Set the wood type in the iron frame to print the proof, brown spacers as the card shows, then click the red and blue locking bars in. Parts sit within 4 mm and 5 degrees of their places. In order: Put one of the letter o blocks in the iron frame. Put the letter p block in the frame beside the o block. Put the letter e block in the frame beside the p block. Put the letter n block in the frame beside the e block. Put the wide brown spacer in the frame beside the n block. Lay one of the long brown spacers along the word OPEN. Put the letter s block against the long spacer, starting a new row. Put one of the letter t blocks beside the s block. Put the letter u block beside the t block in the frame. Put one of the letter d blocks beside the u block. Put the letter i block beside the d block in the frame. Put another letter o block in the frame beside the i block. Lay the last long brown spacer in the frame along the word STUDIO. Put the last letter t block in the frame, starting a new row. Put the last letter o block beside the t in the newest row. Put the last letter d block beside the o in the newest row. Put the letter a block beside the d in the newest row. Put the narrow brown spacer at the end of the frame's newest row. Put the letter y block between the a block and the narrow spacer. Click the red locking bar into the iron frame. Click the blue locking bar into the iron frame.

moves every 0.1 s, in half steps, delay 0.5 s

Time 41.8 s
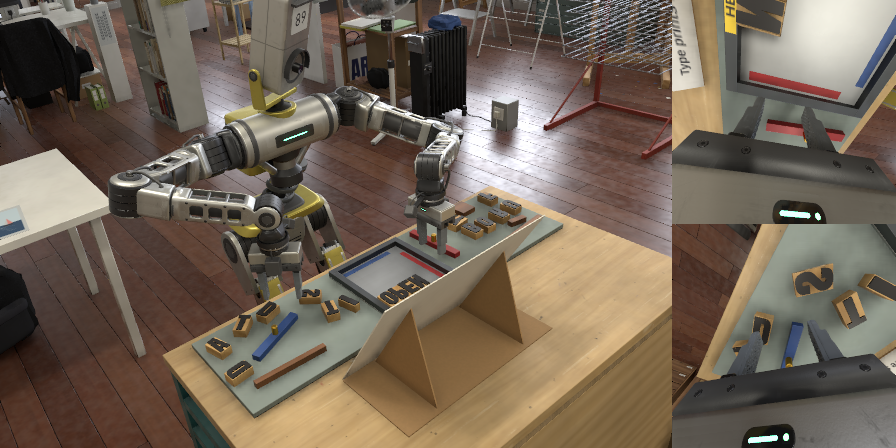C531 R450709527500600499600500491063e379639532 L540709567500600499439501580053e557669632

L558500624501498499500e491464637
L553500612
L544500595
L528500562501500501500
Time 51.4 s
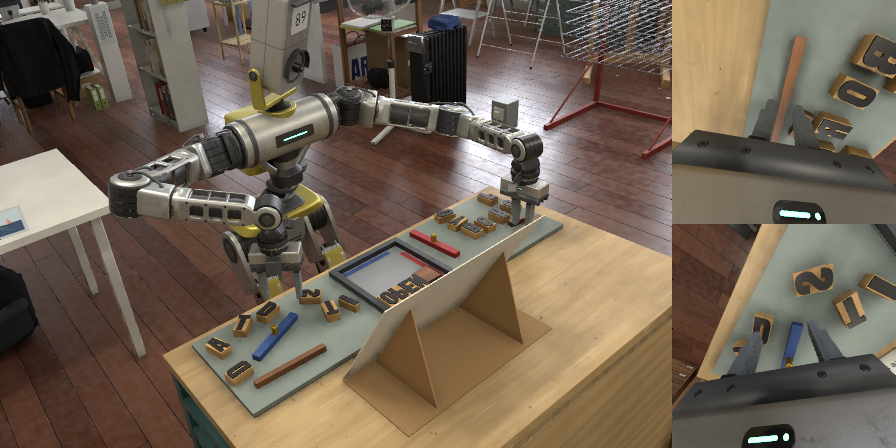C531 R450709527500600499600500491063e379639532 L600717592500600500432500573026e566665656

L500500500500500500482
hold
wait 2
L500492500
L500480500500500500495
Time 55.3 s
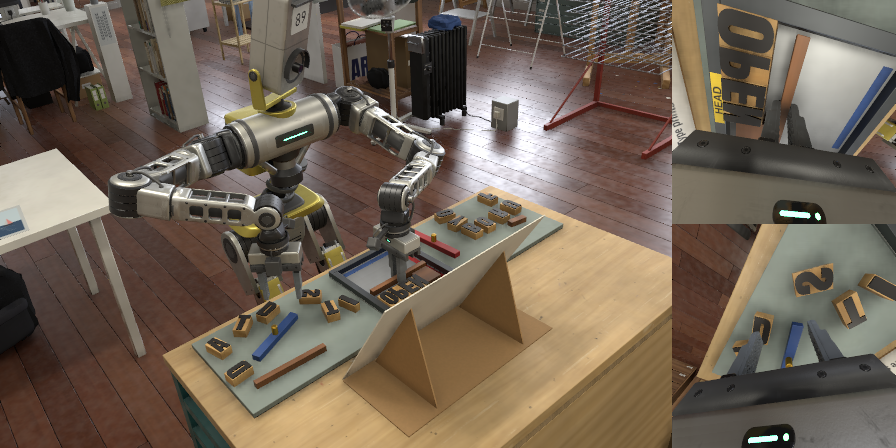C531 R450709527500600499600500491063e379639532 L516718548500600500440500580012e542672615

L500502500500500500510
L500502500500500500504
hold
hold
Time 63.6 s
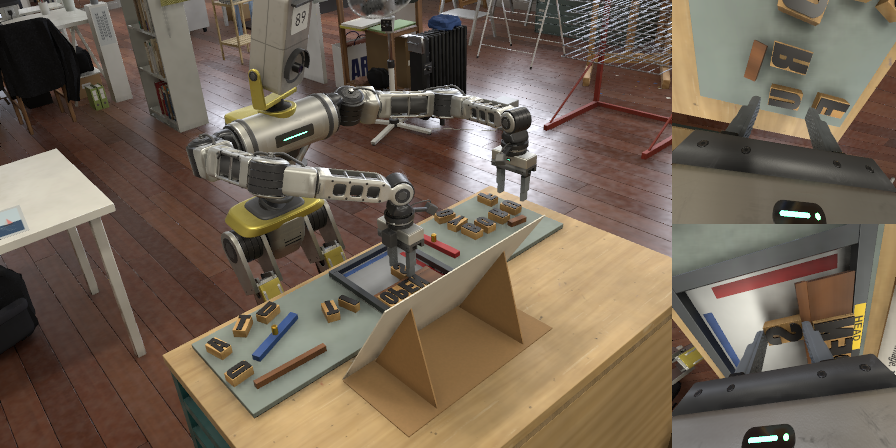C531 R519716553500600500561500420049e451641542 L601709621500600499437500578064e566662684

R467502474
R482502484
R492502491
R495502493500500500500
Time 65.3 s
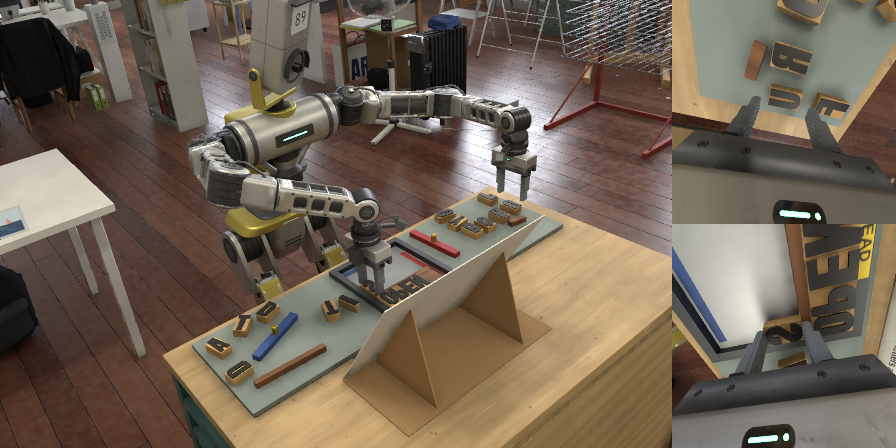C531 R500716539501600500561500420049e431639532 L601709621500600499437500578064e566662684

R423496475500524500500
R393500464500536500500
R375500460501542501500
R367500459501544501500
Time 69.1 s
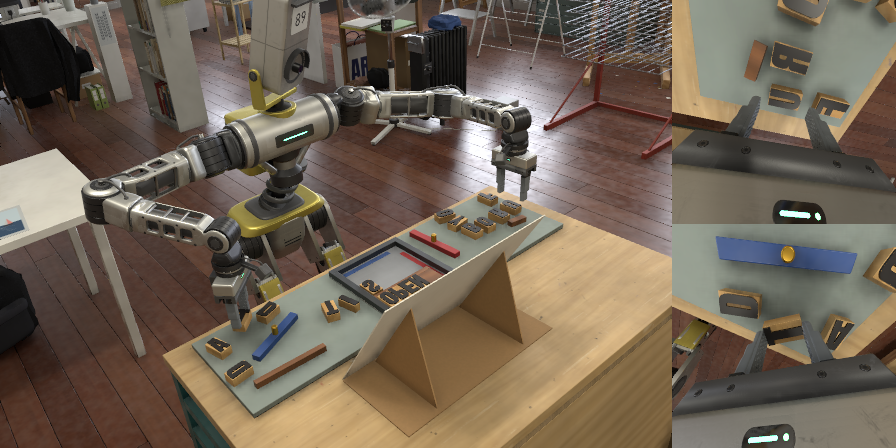C531 R426712516500600501482501402049e360646541 L601709621500600499437500578064e566662684

R611498540500594500500
R613500542500596500500
R613500542499596499500
R612500543499594499500e614480492
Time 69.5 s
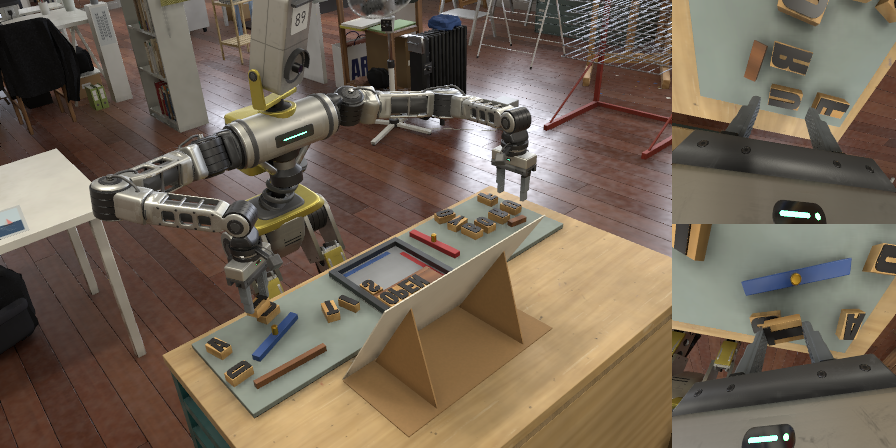C531 R439707521499600500449500414049e367642537 L601709621500600499437500578064e566662684

R610500542500594500500e616482502
R611500540500594500500e615484512
R613500542499594499500
R606504541499590499500
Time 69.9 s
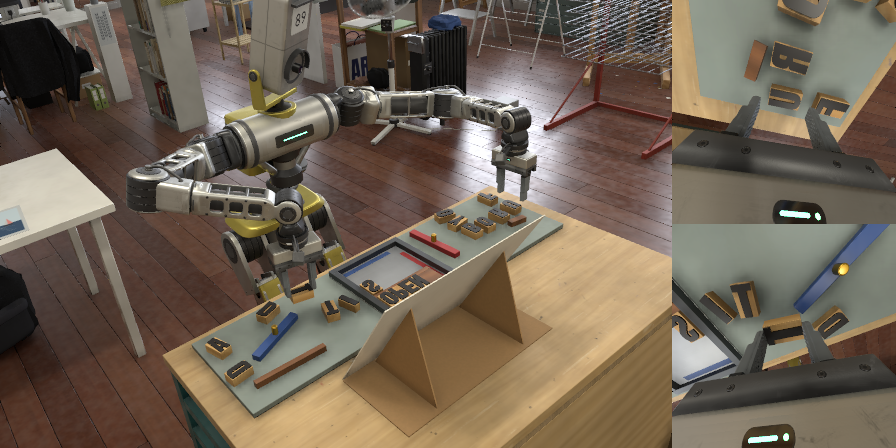C531 R463707529499600501406499467049e390636529 L601709621500600499437500578064e566663684

R594510536500580500500
R571510526501560499500
R540508515500536497500
R516504506499516499500
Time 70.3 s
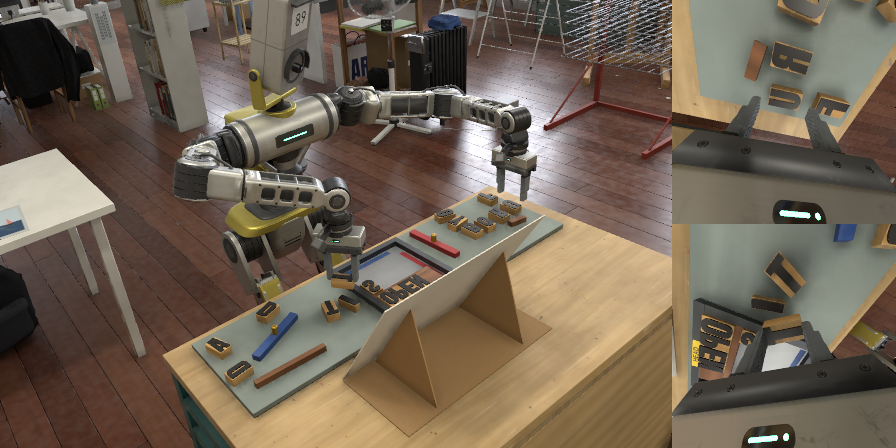C531 R487707538499600500406499535049e416632529 L601709621500600499437500578064e566662684

hold
hold
R500500497
hold
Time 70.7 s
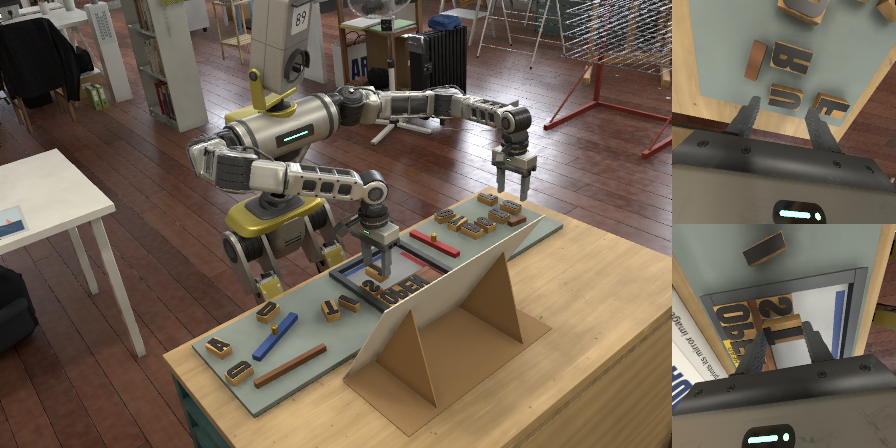C531 R505709545499600501436499577049e436633535 L601710621500600499437500578064e566662684

hold
R500506500 L499500501501500499500
R500514500
R500526500 L499500501
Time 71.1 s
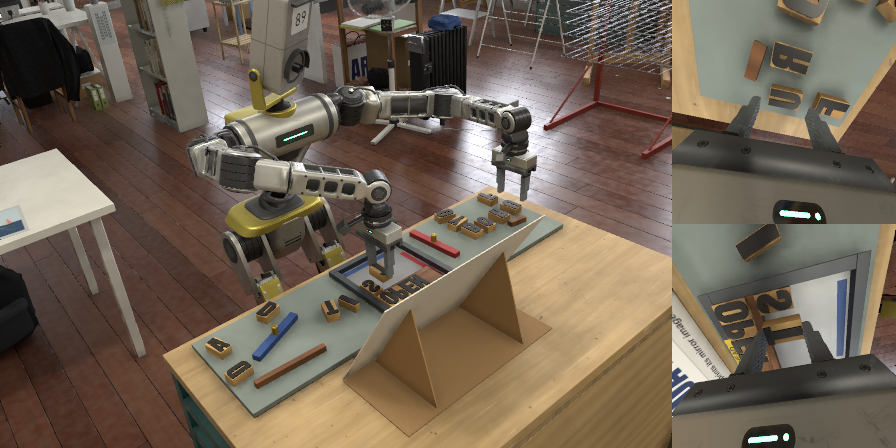C531 R506709545500600500439500580049e438633536 L601709621500600499437500578064e566662684

R500532500 L499502501
R500528500 L500508500
R500518497 L500518500
R498508493 L499530499
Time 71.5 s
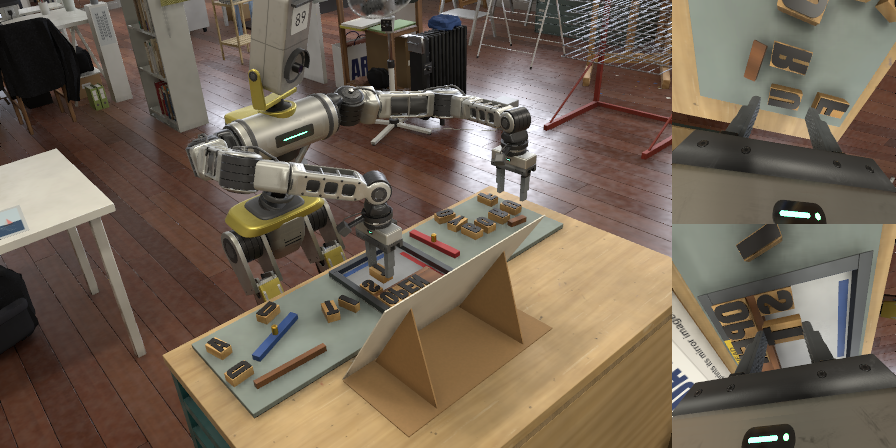C531 R506710545499600500439500579049e438633536 L600709621500600500437500578064e566662684

R497504489 L500538500
R497502489500502500500 L500530500
R498502493 L500516500
R500502497500500500500 L500506500
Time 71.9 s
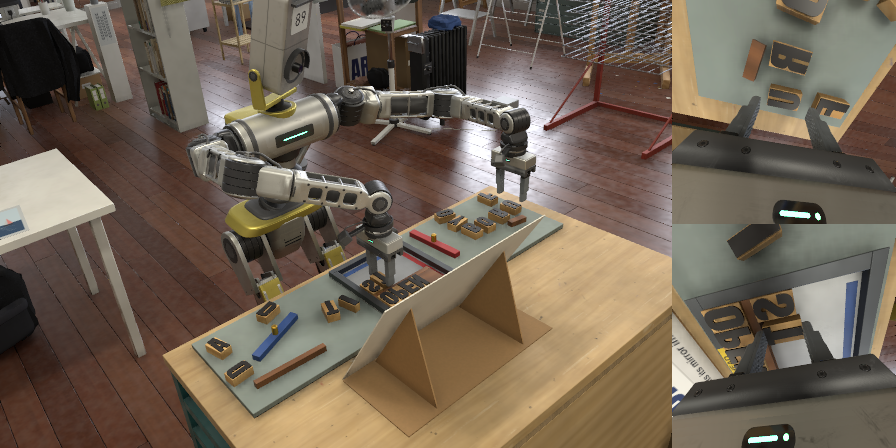C531 R506716545499600500439499579049e439636536 L600711621500600500437500578064e566663684

hold
R499504499
hold
hold
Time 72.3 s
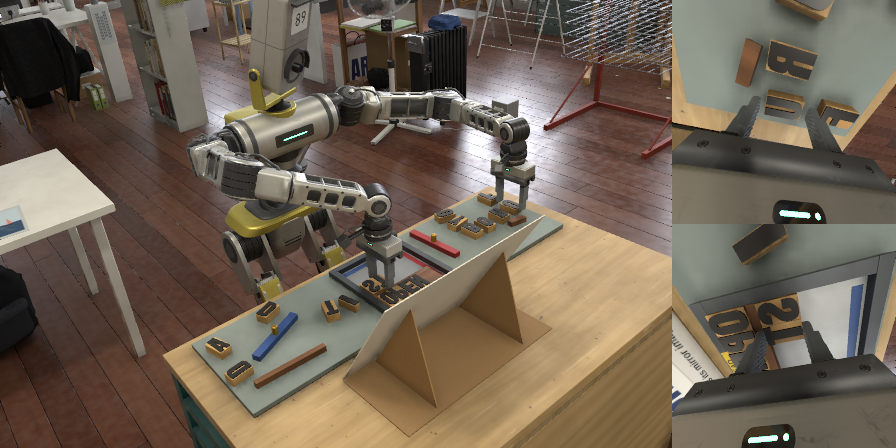C531 R506716543500600500440500580049e438637535 L600717621500600500437500578064e565664684

R500504497500500500510 L500500500500500500480
R500504497500500500503
hold
R500502500
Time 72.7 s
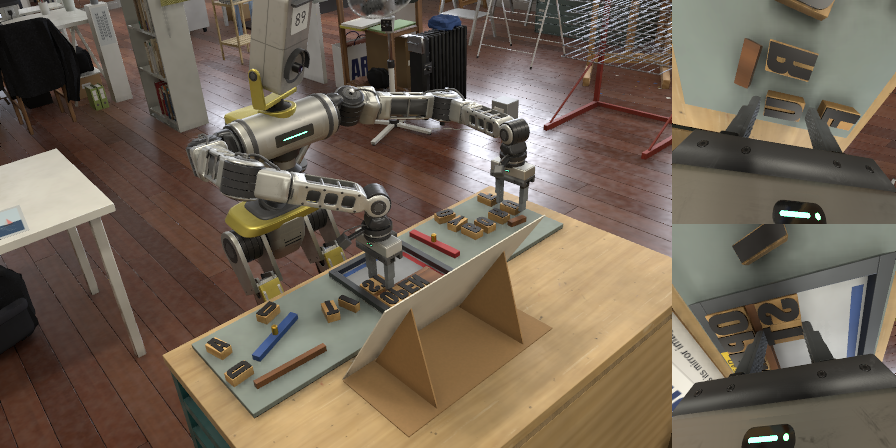C531 R506716543500600500440500580049e438637535 L600718621500600500437500578064e565665684

R501494501 L500492500e501490501
R501482501 L500478500500500500492
R500468500 L498462496
R499462499 L494450495
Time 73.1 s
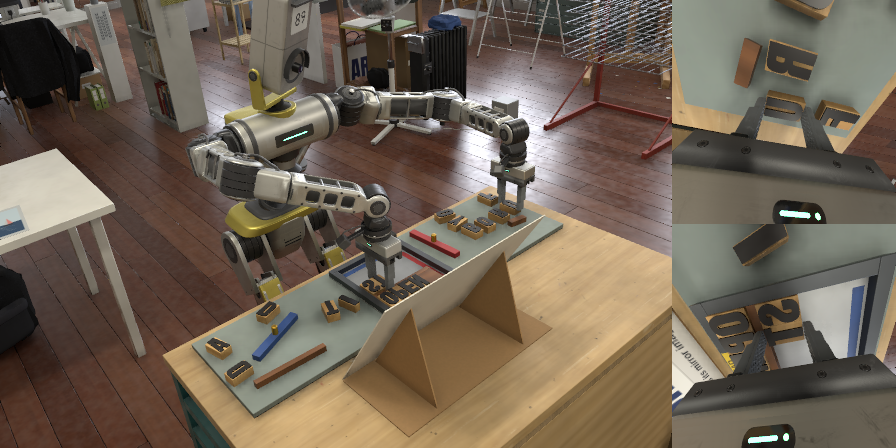C531 R506716543501600500440500580052e438637535 L600717622500600500437500578050e565665685

R487468488500492500500 L478456480
R466484472500478500500 L452474460
R439496448500462500500 L426490439501502501500
R415500427500446500500 L405498423
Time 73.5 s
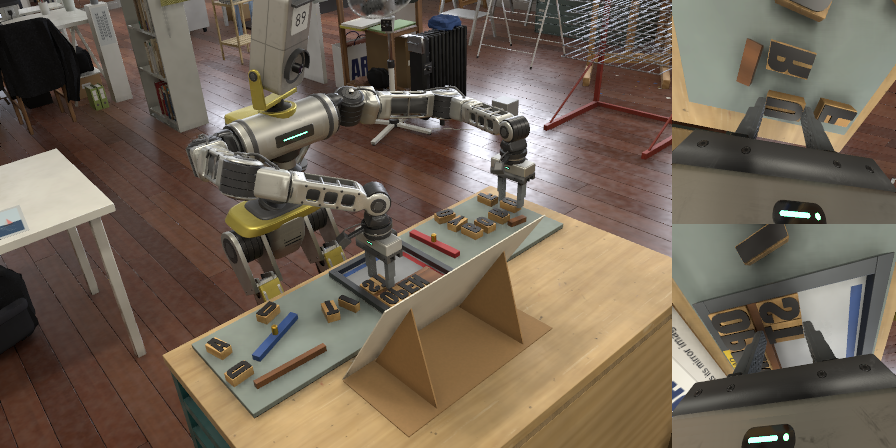C531 R506714543500600500440500580052e438637535 L600715621500600500437500578050e565663685

R399500415500436500500 L395500414
R394502411500432500500 L392500411e503514428
R393502410499430501500 L392500411500502500500e500512419
R393502410499430501500 L393502413e494514411
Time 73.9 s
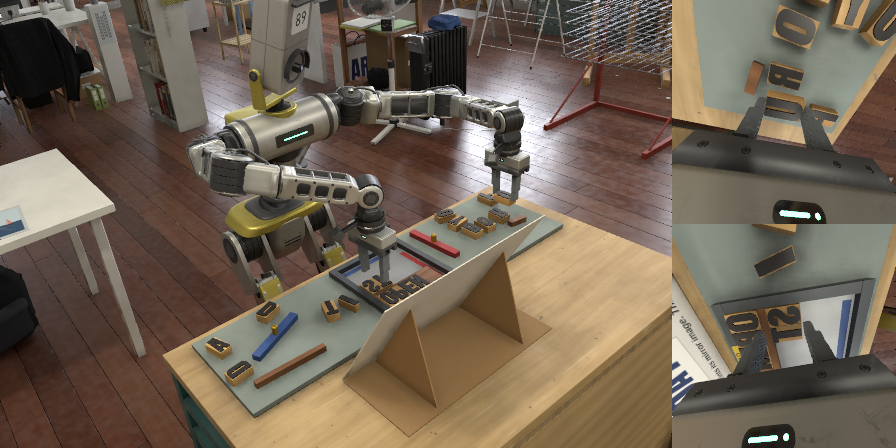C531 R501709539500600500431500572052e433634534 L593707615500600500437500578050e566662683

R393500410500432500500 L393502413
R393500410500432500500e418510507 L393500413
R394500411499430501500 L393500413
R396500410499430501500 L392500411
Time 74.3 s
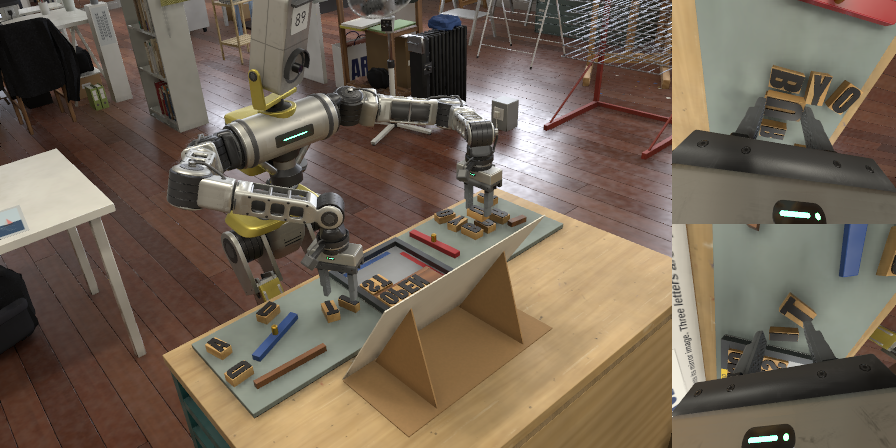C531 R479709521501600500406501533052e412636528 L571707597500600500438500578050e567665670

R396500412499432501500 L392500411499502501500
R400500416500436500500 L393500413e443496401
R420500434500446500500 L401504419499502499500
R446500455500464500500 L412510427
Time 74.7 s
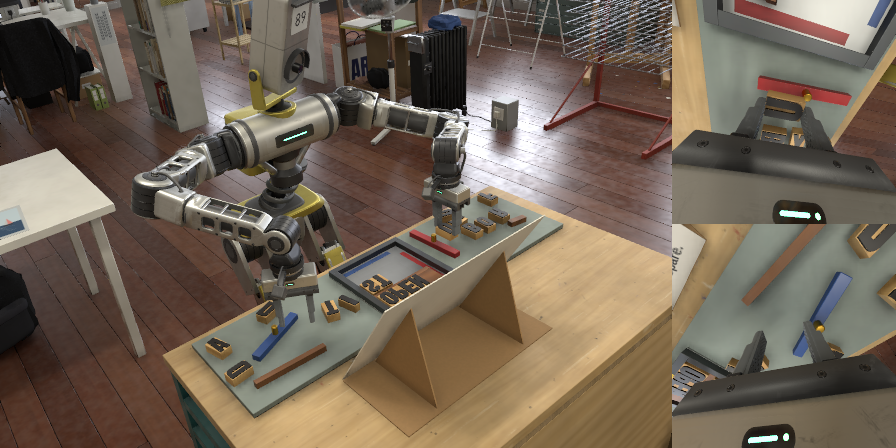C531 R456709502501600501401501483052e392639528 L547707578500600501438499579050e564668649

R473500476499480501500 L435512447
L464508471
L488504489
R501500501 L497502497
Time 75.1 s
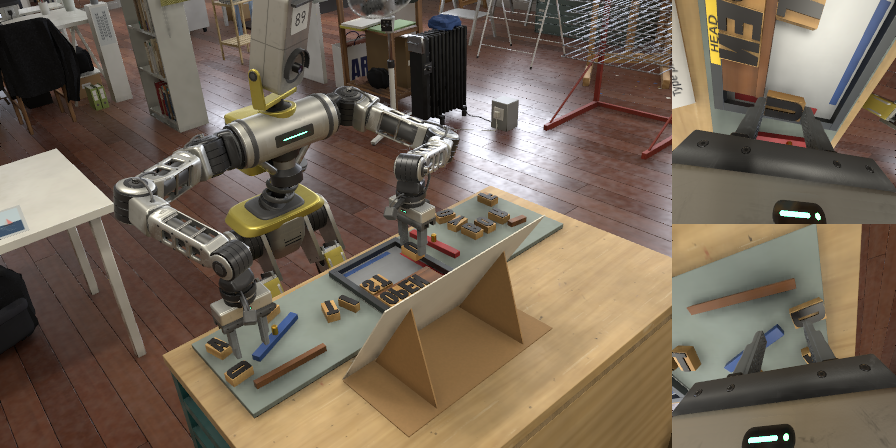C531 R434709483500600501420501440052e382642530 L524707560500600501439499579050e553669626

hold
hold
hold
R500500500500502500511 L503506500
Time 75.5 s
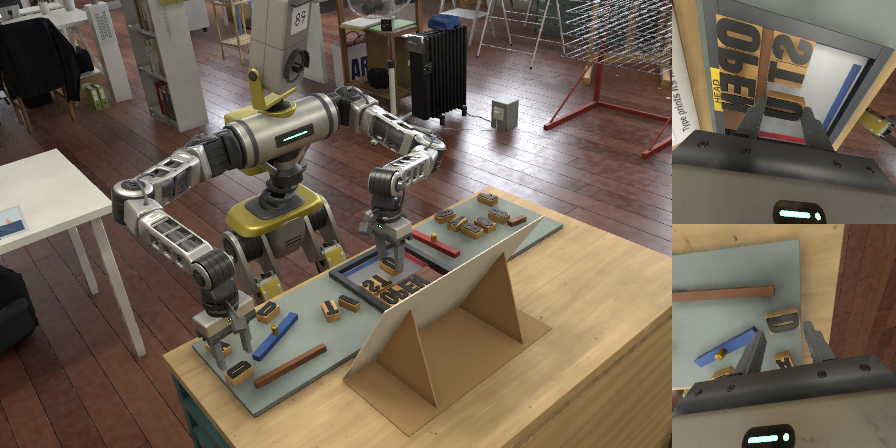C531 R429709479500600500429500430052e380643531 L512709550501600501439500580050e542669614

L503514500499500501500
R500500500500502500500 L501524501
L500530500
R500508500 L500526500
R500518500 L499518499
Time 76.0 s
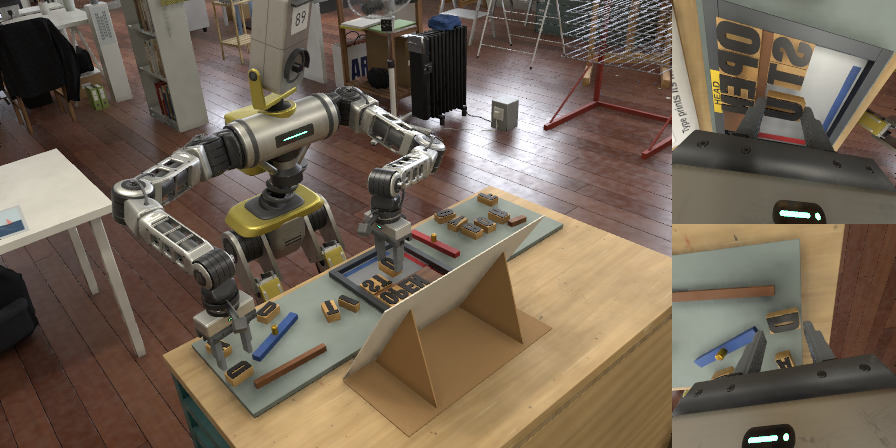C531 R429709479500600500429500430055e380643531 L512709550500600500439500580050e542669614

R500532500 L498510493
R501538499 L497502489
R500530500 L498498490
R500516500 L498500493
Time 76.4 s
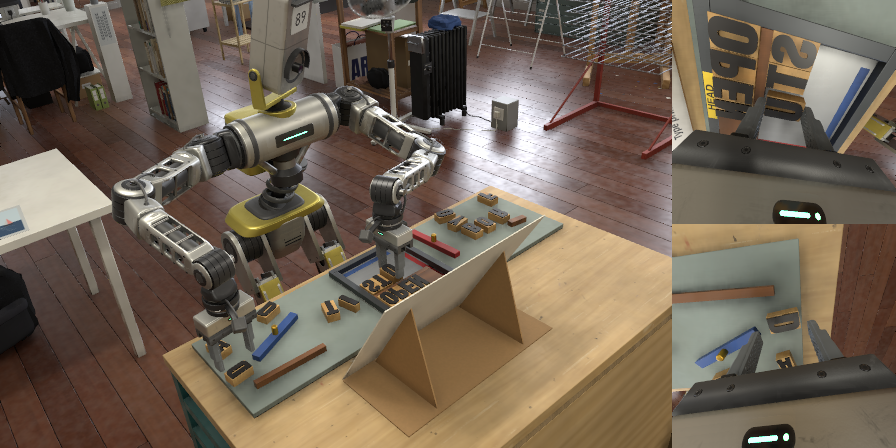C531 R429709479500600500428500431063e380643531 L512715550500600500439500580050e542672615

R500508500
L500502500
hold
hold
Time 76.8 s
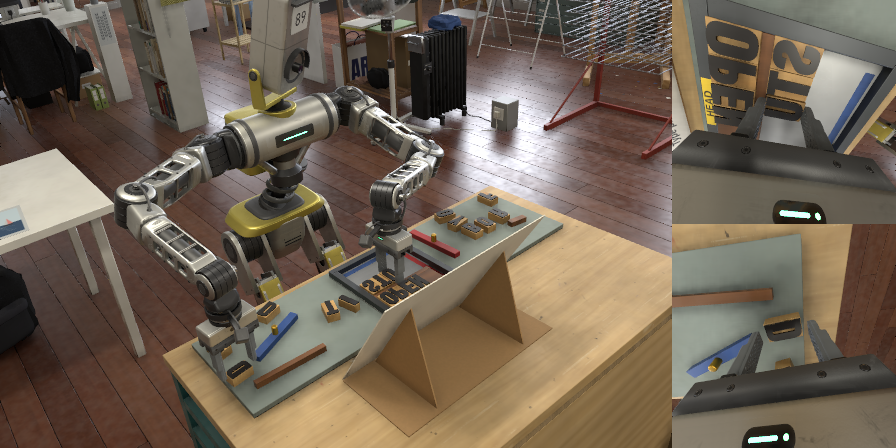C531 R429716479500600500428500431063e381645530 L512716548500600500439500580050e541673614

hold
R500498500500500500480 L500500500500500500510
L500500500500500500503
R500500500
hold
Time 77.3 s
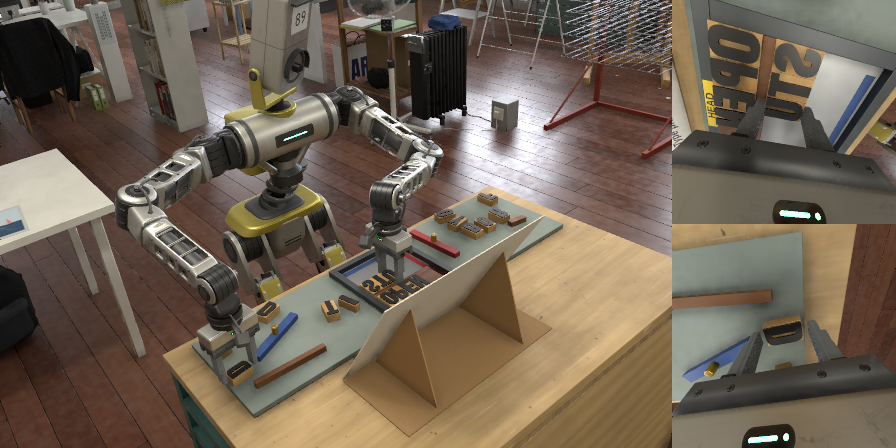C531 R429717479500600500428500431063e381646530 L512717548500600500439500580050e540672614

R500494500 L500494500
R500480500500500500492 L500482500
R501464501 L500470500
R506450505500504500500 L501462501500502500500
R521454519500512500500e500476503 L509468514500512500500e517478508
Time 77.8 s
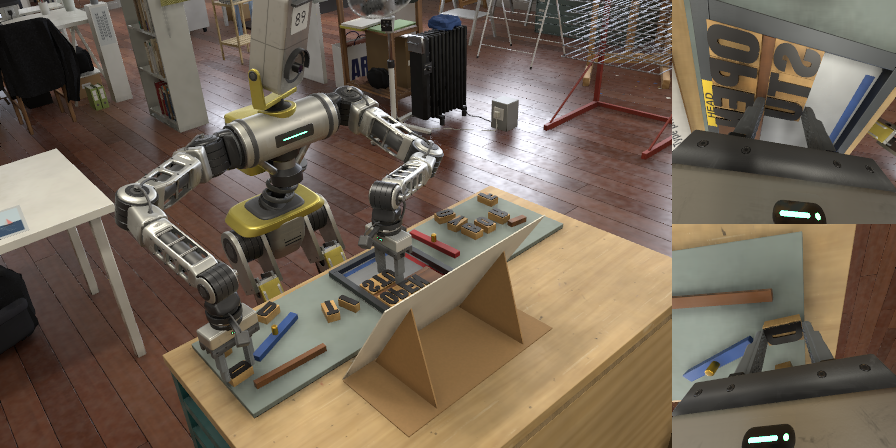C531 R429717479500600500428500431050e381646530 L512717548500600500439500580053e540672614

R545474540500526500500 L523484537500530500500
R573490562500538500500 L542496567500552500500
R595496580500550500500 L559500596500574500500e577490591
R606498589500556500500 L570502614501586501500e581480610
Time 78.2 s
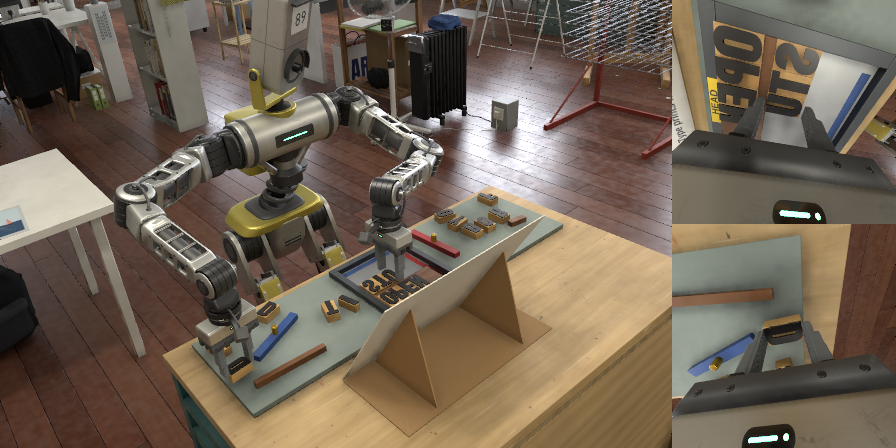C531 R429713479500600500428500431049e380645530 L512713548500600500439500580053e541671613

R607500590501558499500 L573502619501592501500e572484623
R604502590501560499500 L573502619501594501500
R604500590501560499500e579482493 L572500621503594500500
R607498590500558500500e588478498 L573500619501594499500
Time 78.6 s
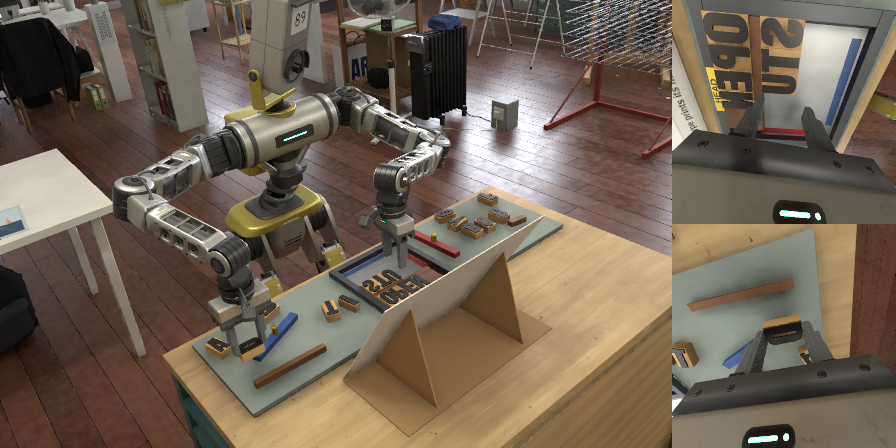C531 R438707487500600500417500445049e382641531 L517709556500600499458501591053e548669619

R607498590500558500500e596482503 L575502620500594500500
R606500592501560499500e601488510 L570502614501588501500
R604500590501560499500e604490518 L562500601503578500500
R606500589501558499500e608492527 L547500577501560499500
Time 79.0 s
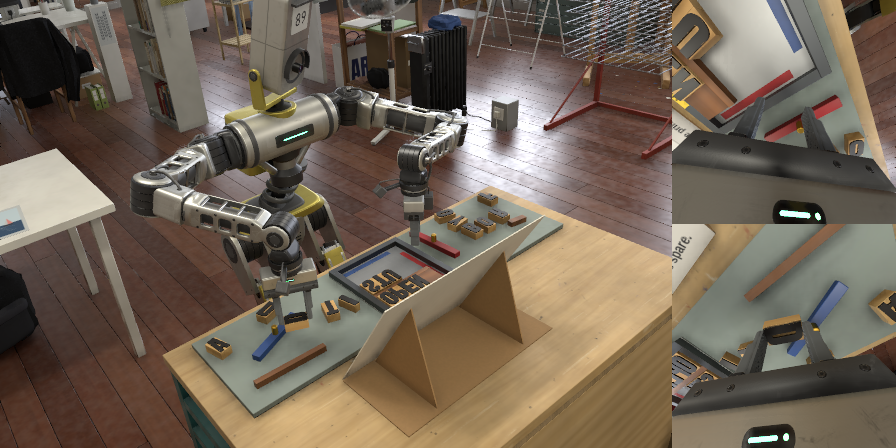C531 R461707506500600500401500484049e394638528 L532709580500600499523501597053e563666645

R606500589500558500500 L527500545500536500500
R601502588500556500500 L512500519500516500500
R594508581500552500500
R573510562501542499500
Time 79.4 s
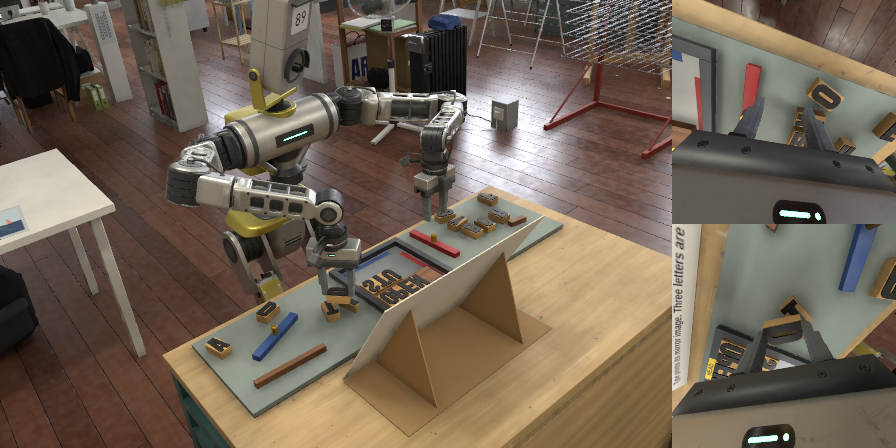C531 R484707525500600500404500527049e414634529 L548709605499600499579501561053e567662675

R546510538500526497500
R522506517500512497500
hold
R500500500500502500500 L500500500
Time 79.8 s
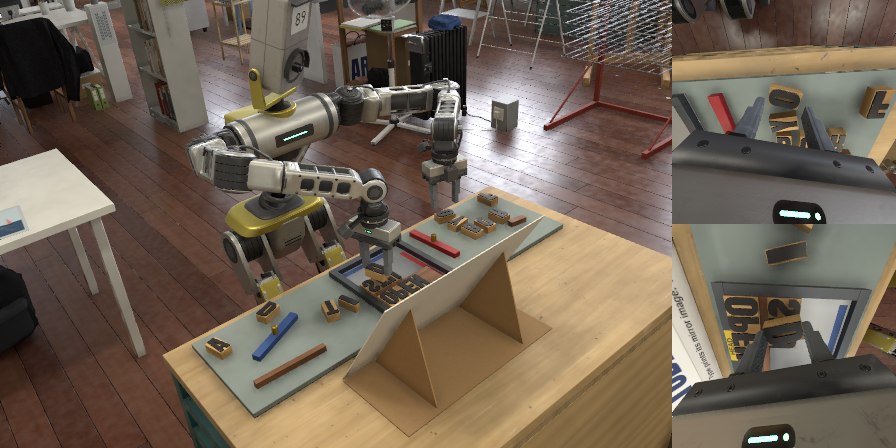C531 R507707545499600500423499564049e438633536 L554709617500600499594501535053e565658688

hold
hold
R500506500 L500500500500502500511
R500514500
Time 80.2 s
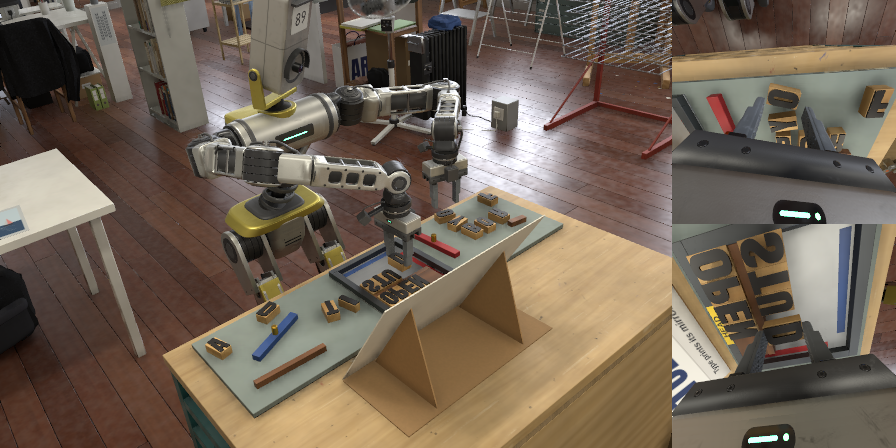C531 R518709554500600500439500579049e449635543 L555709617500600499594500535053e565658688

R500526500
R500534500
R500530500
R500520497
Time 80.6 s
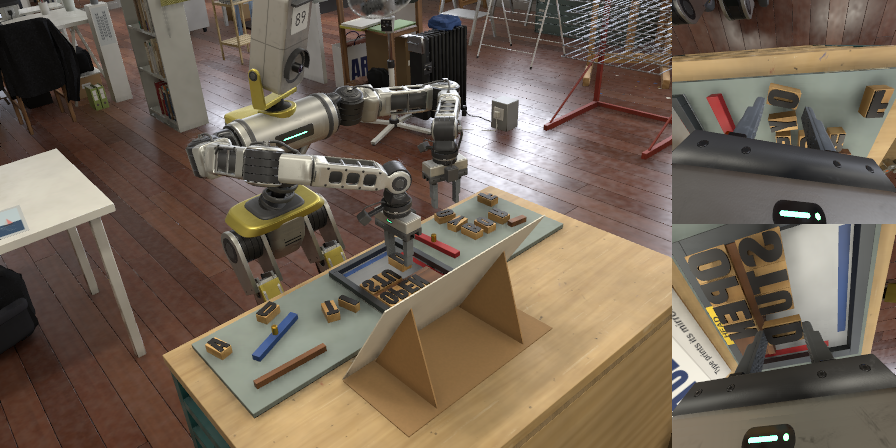C531 R518709554500600500440500580049e449635543 L555709617500600499594500535053e565658688

R500508492
R497502489
R497502489
R498502493
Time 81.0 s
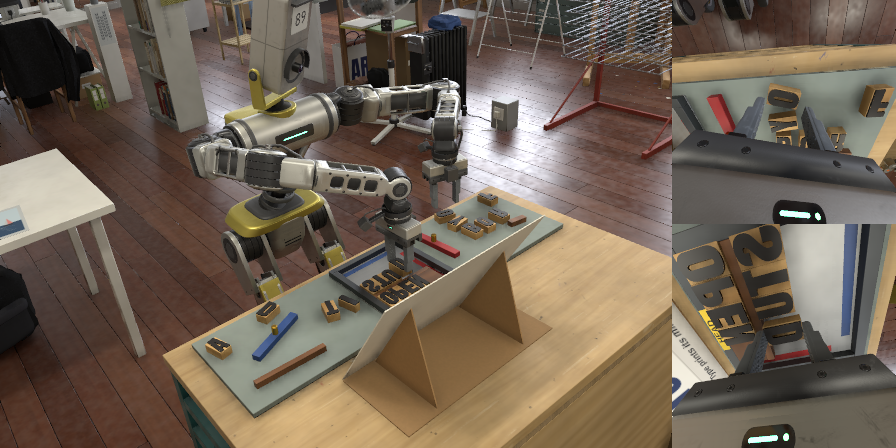C531 R518714554500600500440500580049e450637543 L555709617500600499594500534053e565658688

hold
hold
hold
R499504499499500501510
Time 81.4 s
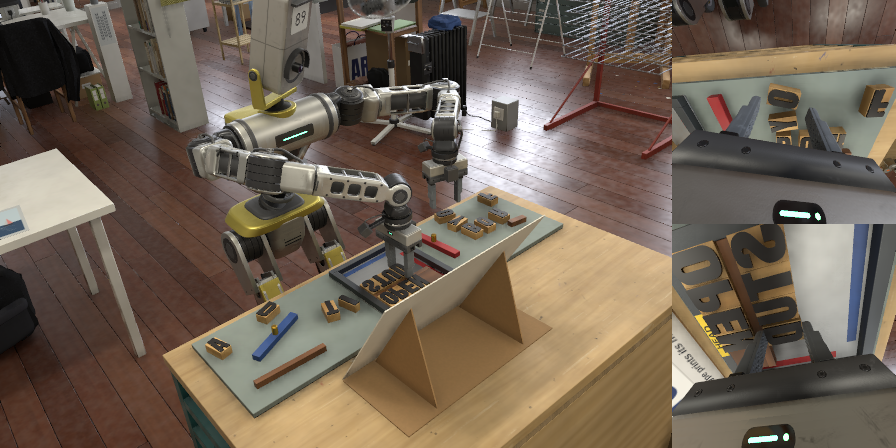C531 R518716553500600500440500580049e450639542 L555709617500600499594500534064e565658688

R499504499499500501503
R501496499
R503482500
R501468501
R499462499
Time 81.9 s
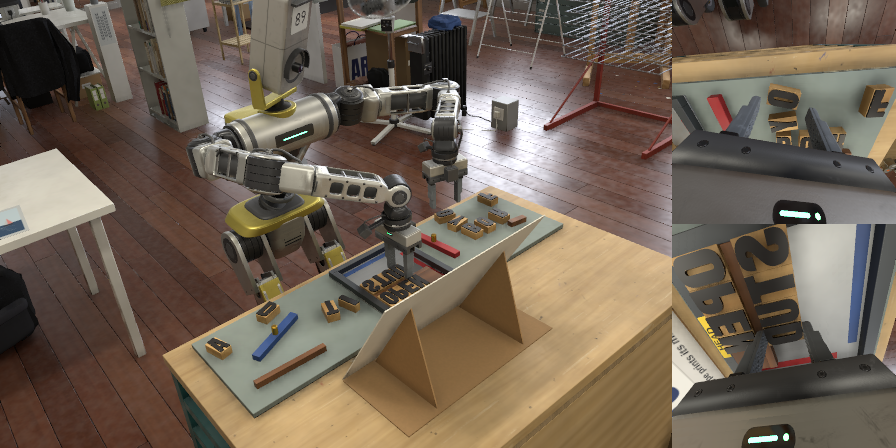C531 R517716552500600500440500580050e450639542 L555709617500600499594500534064e565658688

R485470489500496500500
R465484474500492500500
R438494450500488500500
R412500430500484500500
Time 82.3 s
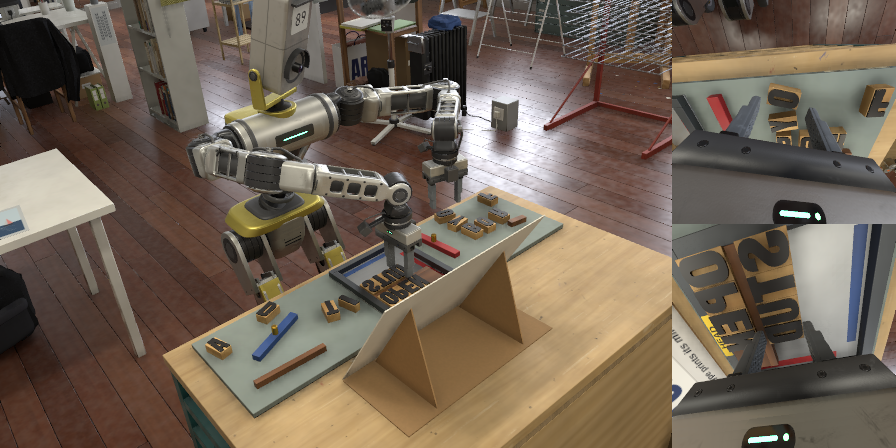C531 R518714552500600500440500580052e450638542 L555709617500600500594500534064e565658688

R399500421500480500500
R398500422501480501500
R416500435501482501500
R442500457500488500500
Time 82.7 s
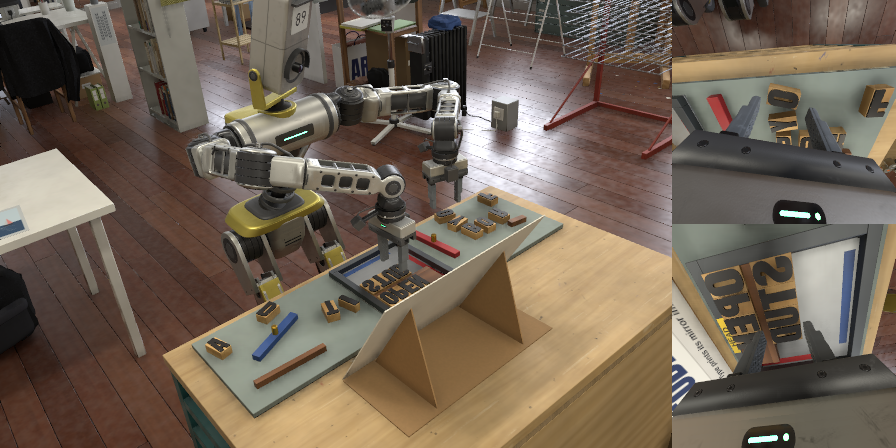C531 R512709548500600499436500577052e445634540 L555709617500600499594500534064e565658688

R470500476499494501500
hold
hold
hold
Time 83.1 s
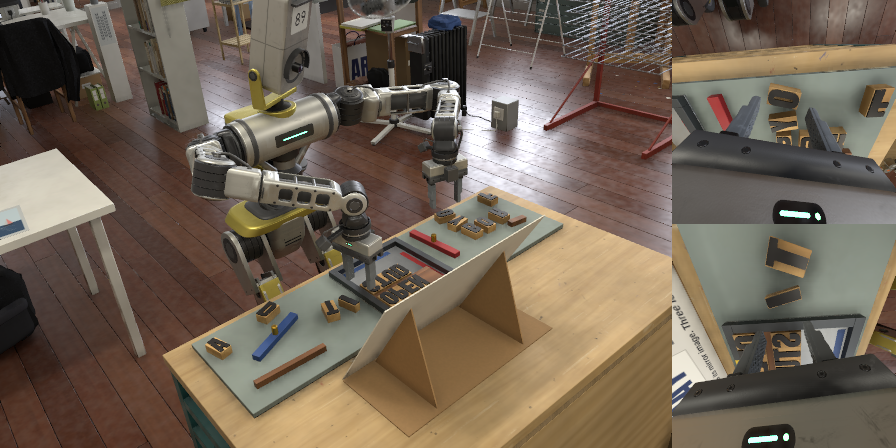C531 R491709532500600500426500568052e425633531 L555709617500600499594500534064e565658688

R500500500
R500504500501500499511
R500512503
R500526503e506506500
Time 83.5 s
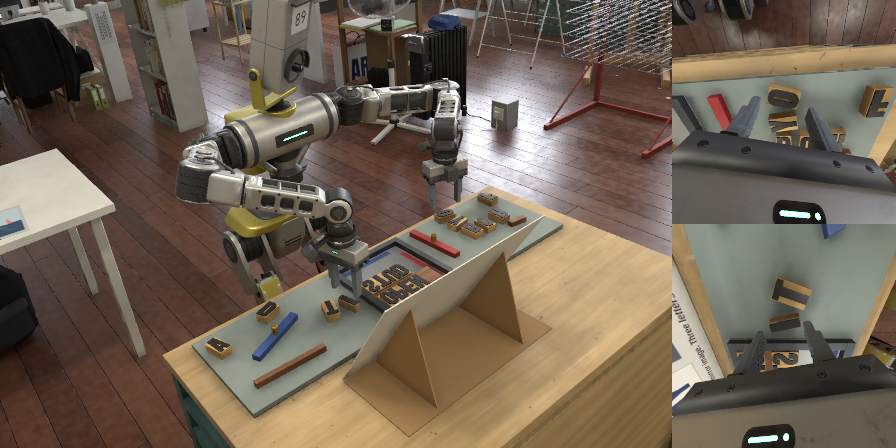C531 R486709528500600500423500564052e417634529 L555709617500600499594500534064e565658688

R501538501
R500536500
R500526500
R500512500
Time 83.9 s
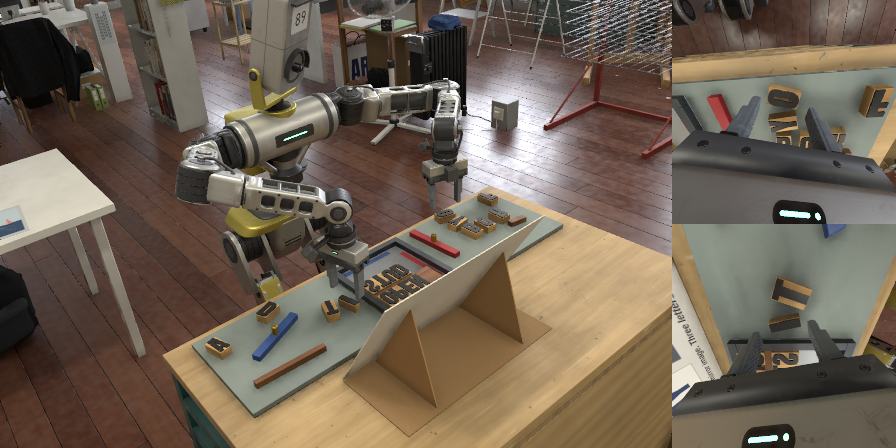C531 R486709528500600500423500564063e417634529 L555709617500600499594500534064e565658688

hold
hold
R499502499500500500480
hold
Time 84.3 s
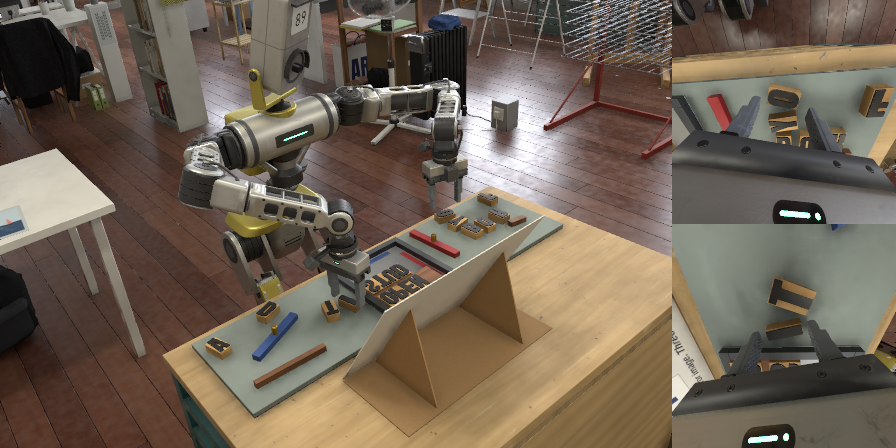C531 R486716528500600500423500564063e418636529 L555709617500600500594500534064e565659688

R500500500
hold
R500498500500500500492
R500486500
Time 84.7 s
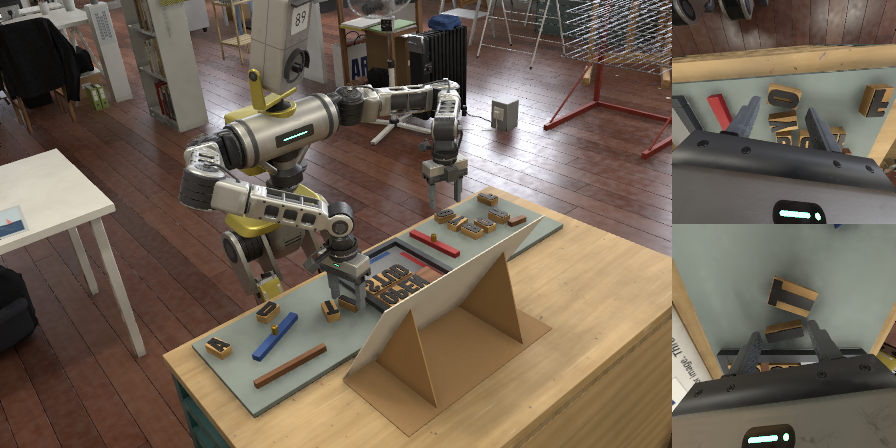C531 R486717528500600500423500564061e418637529 L555709617500600499594500534064e565658688

R500472500
R501456501500496500500
R504450504500490500500
R513464512500470500500
R524482518500448500500
R533496526500428500500
